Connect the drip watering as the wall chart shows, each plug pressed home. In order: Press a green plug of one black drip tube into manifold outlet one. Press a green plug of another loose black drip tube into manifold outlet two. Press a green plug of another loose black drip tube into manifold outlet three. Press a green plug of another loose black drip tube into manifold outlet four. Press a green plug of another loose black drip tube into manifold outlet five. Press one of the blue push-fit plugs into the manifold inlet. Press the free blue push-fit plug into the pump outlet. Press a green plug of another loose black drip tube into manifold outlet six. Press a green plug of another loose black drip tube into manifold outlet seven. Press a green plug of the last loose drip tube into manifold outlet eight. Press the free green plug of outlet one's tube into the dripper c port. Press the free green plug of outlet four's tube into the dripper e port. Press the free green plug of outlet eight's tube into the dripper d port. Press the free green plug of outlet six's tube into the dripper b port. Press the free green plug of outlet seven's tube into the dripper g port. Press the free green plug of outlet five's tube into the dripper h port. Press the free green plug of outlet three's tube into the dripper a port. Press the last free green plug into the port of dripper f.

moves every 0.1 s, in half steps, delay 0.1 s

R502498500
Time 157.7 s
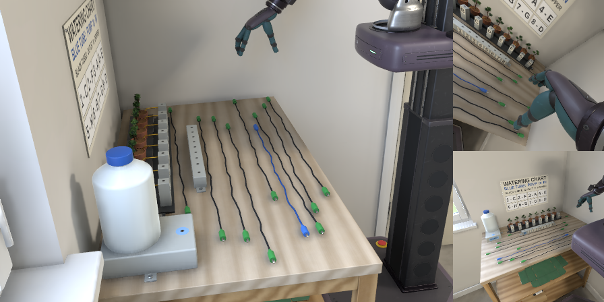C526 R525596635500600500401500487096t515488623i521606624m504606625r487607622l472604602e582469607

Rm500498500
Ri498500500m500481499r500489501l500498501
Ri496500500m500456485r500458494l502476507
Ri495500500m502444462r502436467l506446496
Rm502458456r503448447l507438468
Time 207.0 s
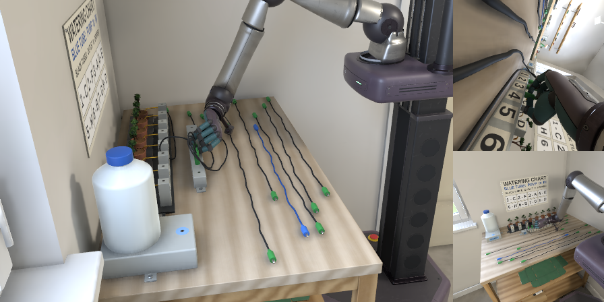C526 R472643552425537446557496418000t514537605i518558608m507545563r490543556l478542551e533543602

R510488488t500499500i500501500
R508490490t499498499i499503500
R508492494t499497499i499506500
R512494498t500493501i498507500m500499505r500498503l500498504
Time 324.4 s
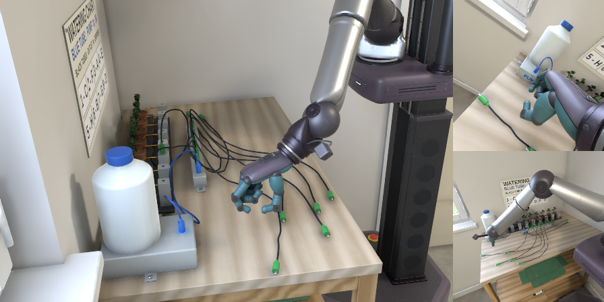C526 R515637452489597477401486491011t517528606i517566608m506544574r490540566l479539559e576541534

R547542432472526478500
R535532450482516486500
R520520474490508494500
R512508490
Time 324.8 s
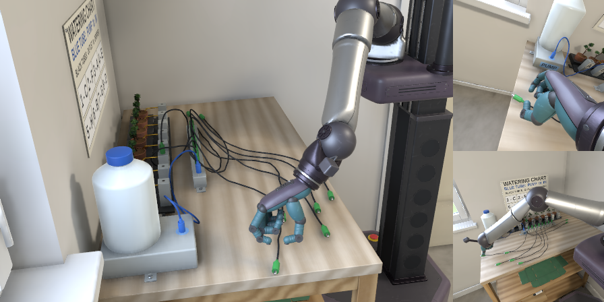C526 R523644439497593463400500507011t517528606i517566608m506544574r490540566l479539559e577551530

hold
hold
hold
R492510498500508500500
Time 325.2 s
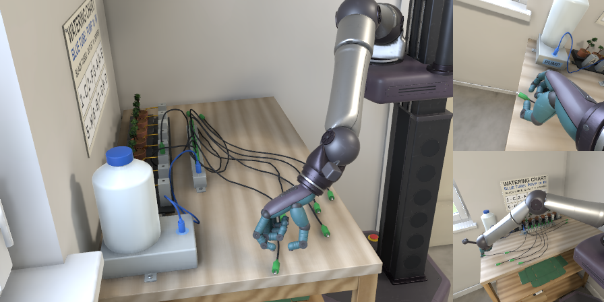C526 R524645438497592462400500508011t517528606i517566608m506544574r490540566l479539559e577551530

R484524492500516500500
R484536492500520500500
R488538494500516500500t500504500i501495500
R494534500500510500500
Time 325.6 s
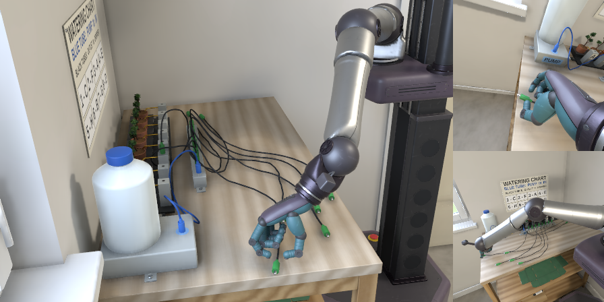C526 R521651437493592462402500518010t517529606i518565608m506544574r490540566l479539559e577561528

R498530502t500504500i500495500
R502520502500502502500i500495500
R502512502t500502500i500495500
Rt500502500i501495500
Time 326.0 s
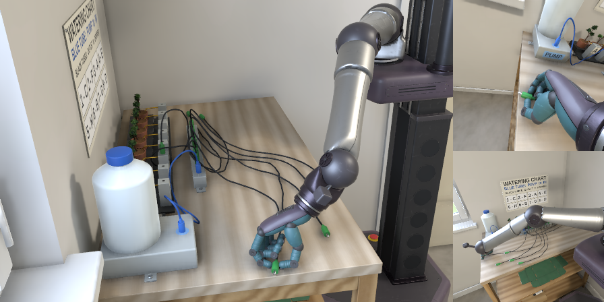C526 R520655436492592463402500520004t517533606i518559608m506544574r490540566l479539559e578566527

Rt501503498i501496497r500500499
Rt502513492i503487491m500500497r500500497l500500498
Rt503522486i505480485l501500497
Rt503523485i505479484m500500497r500500497
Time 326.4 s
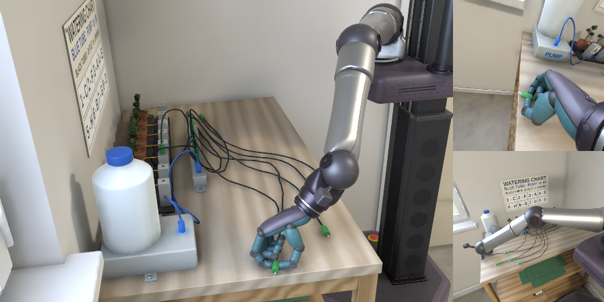C526 R520655436492592463402500520001t518534605i519557606m507544572r490540564l479539558e578567527

Rt503524485i505478485m500500497r500500497l501501497
Rm500500497r500500497
Rm500500497r500500497l500500498
R502500502i505477484m500500497r500500497l500500498
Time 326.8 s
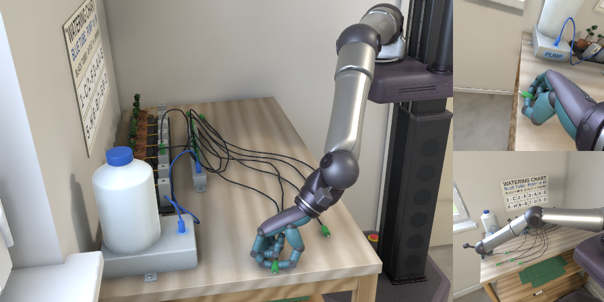C526 R520655436492592463402500520000t518535605i519557607m507544568r490540561l479540555e578567527

hold
R504498502t502522486i505478485m500500497r500501497l500501498e508502498
R508486508t502520487i504480486m500500497l500501498e510482496
R516470516t502519489i504481488
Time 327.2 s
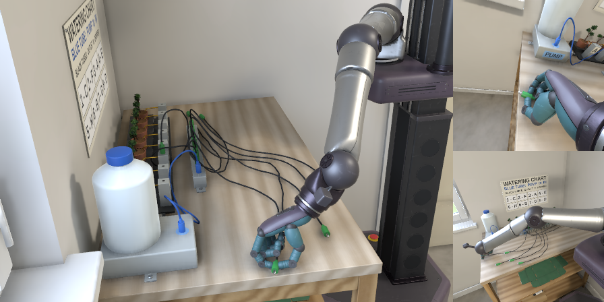C526 R521655437492592463402500520000t518535605i519557607m507544565r490541557l479541552e579566527

R536454540502498502500t502516490i504483489m500501498r500501499l500501499
R557442567506492504500t501512493i502487492m500501498r500501498l500501498
R569436597514482510500t500508496i502491495m500501497
R565432619522472516500t500507497i501491496m500501498r499501499
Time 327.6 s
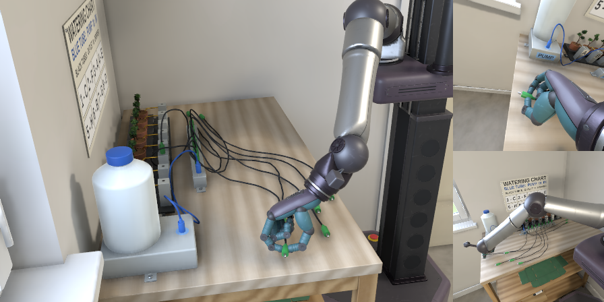C526 R529646446491593465401497515001t518535606i520557608m507545562r490542555l478542550e583545529

R551432633528464524500t501509495i500490494r499502500e564362541
R533434642532458528500t502511494i502489494m500500501l500500501e570378545
R511438648534454532500t502513492i503487492r500501500
R494444650534452536500t502514492i502486491
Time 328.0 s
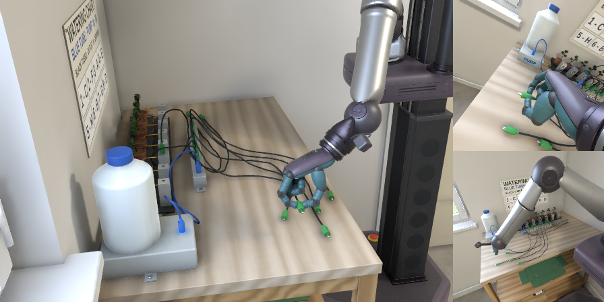C526 R535635470483596479403480489002t517534606i522557608m507546562r490543556l478542551e595522537

R474450650534452538500t502516490i499485490
R460456648532452538500t503516491i503485491
R445462645530452536500t503514492i503487492
R435466641528452534500t502513493i502487493
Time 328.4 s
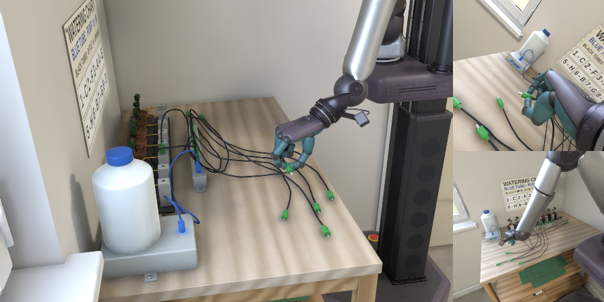C526 R528626497465593491417465457002t518534606i519557607m507546562r490543556l478542551e598511546

R425472635528450532500t502514492i503487492
R419476631528450530500t502516491i503485491
R413480627530452528500
R407482623532452526500
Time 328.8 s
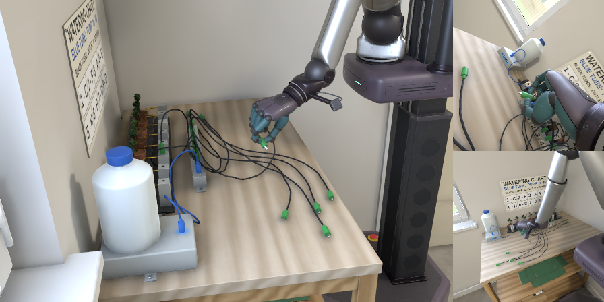C526 R514622521450587495441462429001t518535606i519557607m507546562r490543556l478542551e585505558

R401486619534452526500
R395488617534452526500
R391492615536452528500
R387494611536454530500
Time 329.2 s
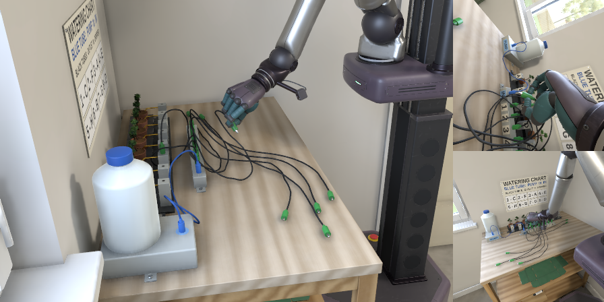C526 R495619541438579496469472409001t518535606i519557607m507546562r490543556l478542551e571506570

R383500607536454532500
R379504603532454532500e420552531
R377508599530454532500
R375512593526458530500
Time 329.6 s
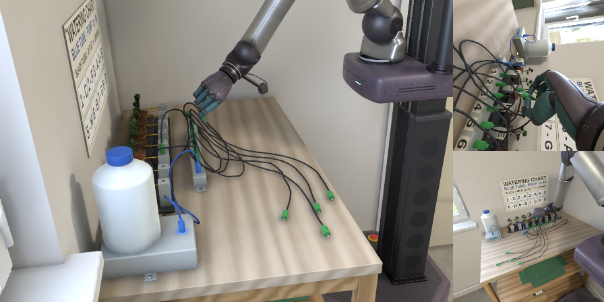C526 R473619560426567493500489401001t518535606i519557607m507546562r490543556l478542551e557514577

R385516579520468524500
R399518565512480516500
R422516545t502514492i503487492
R442512531t501512493i502488493
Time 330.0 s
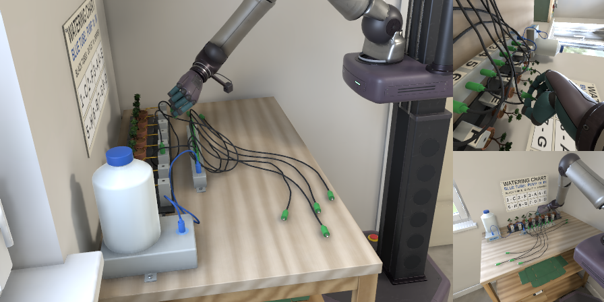C526 R453622572421559487516500401002t518534606i519557607m507546562r490543556l478542551e545526583

R464508516t501508496i502493496
R480504508t501506497i501493497
R492500504
R498500504
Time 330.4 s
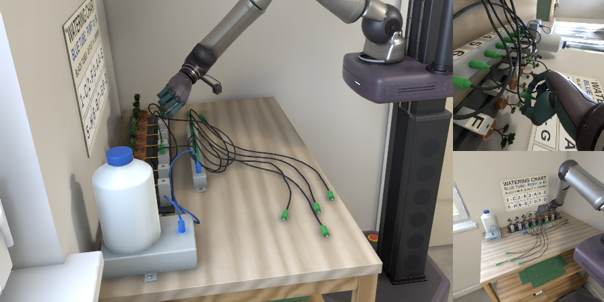C526 R448623574420559487516500401002t518534606i520557608m507546562r490543556l478542551e542530584

hold
R500498502
Rt500507497i501491496
hold
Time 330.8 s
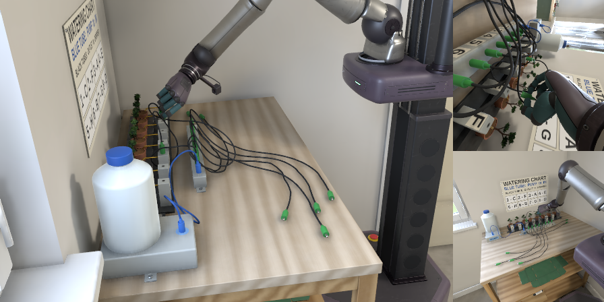C526 R448623574420559487516500401002t518534606i519557608m507546562r490543556l478542551e542530584

hold
R500504500498500512500
R500510500496500524500
R500518500494500532500
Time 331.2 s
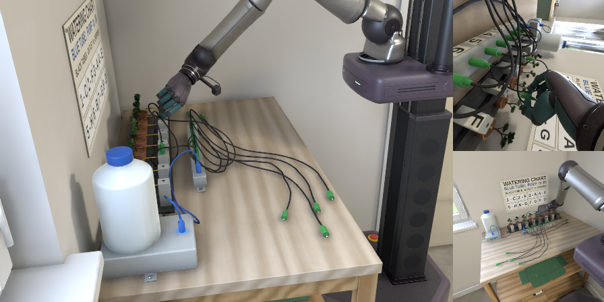C526 R448624574417554486516500401002t518534606i519557609m507546562r490543556l478542551e541531585

R500520500492500534500
R500524502494500530500
R500524502496500524500
R502520502498500514500
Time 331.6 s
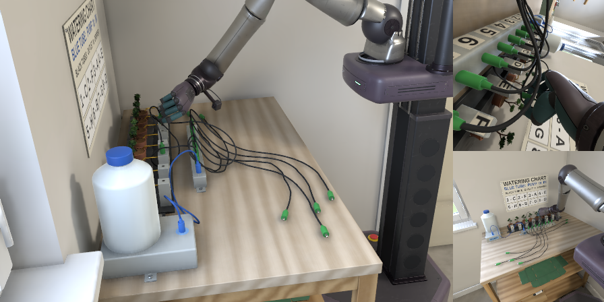C526 R447628574409538485516500401002t518534606i519557609m507546562r490543556l478542551e538536586

R502512500
R502508502
R502506502
R502508502
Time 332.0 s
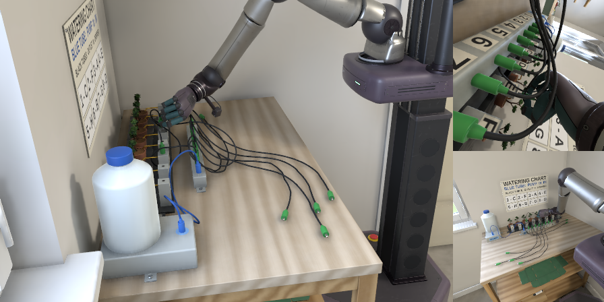C526 R447630573408535485516500401002t518534606i519557609m507546562r490543556l478542551e537538587

R502508502
R502510504
R502512508t500509496i501490495
Rt501511494i502488493
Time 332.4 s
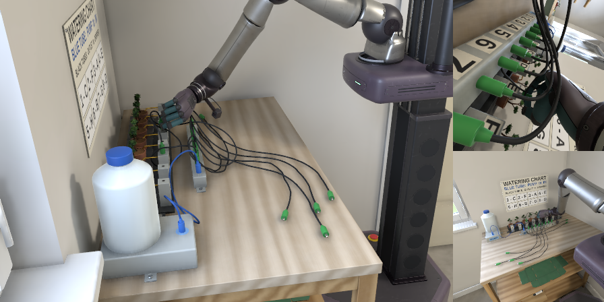C526 R447631573407535485516500401002t517534606i519557609m507546562r490543556l478542551e537539587

Rt502513493i503487492
Rt502514493i503485491
Rt502516492i503484490
Rt503517491i504483489
